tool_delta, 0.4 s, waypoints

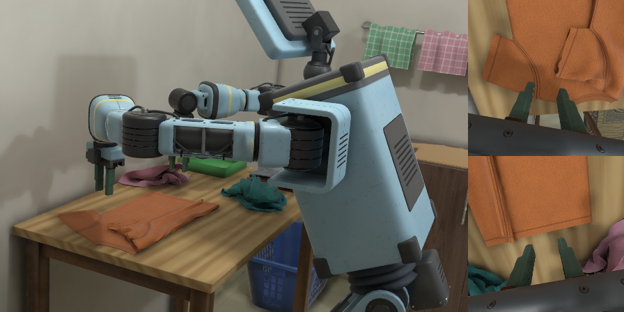R -128 553 1879, -1 100 0, -90 -1 43, 34. L -304 548 1605, 0 100 0, 72 0 -69, 34. Base. Camera 1461, 2 26 97, 100 -8 0

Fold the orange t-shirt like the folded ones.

L500500500 B515500500
